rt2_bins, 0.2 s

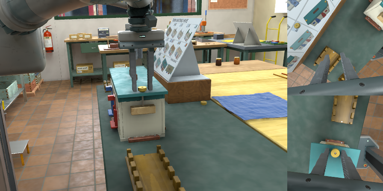R 397 -338 182, 0 1 -100, -99 16 1, 36. L 575 215 187, 0 0 -100, -81 -59 0, 33. Base. Camera 131 -1086 393, 32 90 -29, 94 -35 -3

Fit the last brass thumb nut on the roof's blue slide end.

0 129 129 138 128 128 128 183 128 128 128 128 128 128 188 128 128 128
